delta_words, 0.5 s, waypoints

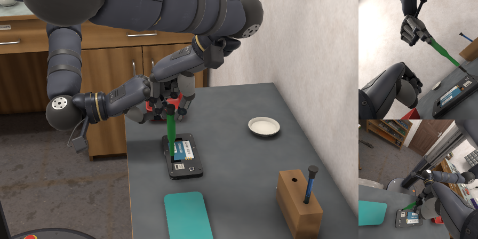R -15 461 709, -1 100 2, -96 -1 26, 1, tips 16 37 124, 16 62 125, 7 45 63, -10 43 56, -22 42 51. L -18 528 823, 85 49 20, -51 86 5, 0, tips 21 -44 81, 17 -48 124, 6 -44 74, -10 -40 66, -23 -38 60. Base. Camera 1489, 0 56 83, 100 1 0

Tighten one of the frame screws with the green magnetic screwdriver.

R away 1 tipnear 1 ccw 29 close 1t502519493i503482493m500500500r500499500l501499501 L right 0t500500500i500500501m500500501r500500500l500500500 B500500500
